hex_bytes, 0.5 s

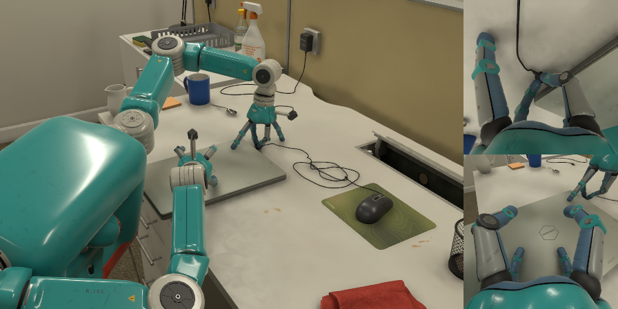R -100 610 1040, 1 35 94, 71 66 -25, 93, tips 0 -53 123, 53 0 123, 0 53 123, -53 0 123. L 64 659 1236, -11 99 -5, 48 1 -88, 3, tips 0 8 121, 83 0 118, 0 -8 121, -84 0 118. Camera 674, -1 49 87, 100 2 0

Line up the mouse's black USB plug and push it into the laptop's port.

8008008008008008000FF8008008008008008008008008008008008007FB81F7DC800800800FFF8008008007DC800818800800800814800803
